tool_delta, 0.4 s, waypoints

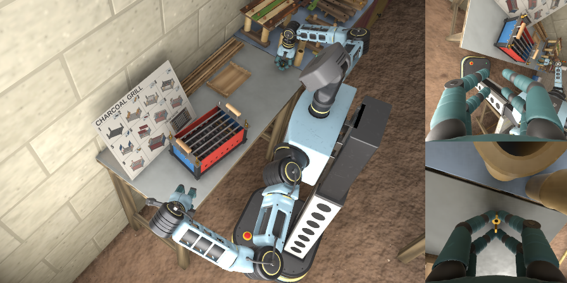R 393 1337 1377, 0 100 0, 94 0 -34, 0, tips 19 -6 131, 19 9 131, -19 5 130, -19 -5 130. L -50 1057 497, 18 77 61, 22 -64 74, 20, tips 19 18 131, 19 -18 131, -19 -18 131, -19 18 131. Base. Camera 2157, 2 83 56, 100 -3 0

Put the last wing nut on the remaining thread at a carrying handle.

R494497480500500498500t500507497i500489496m500493496r500507496 L500500500500500500501i500500500m500500500r500500500 B500500500
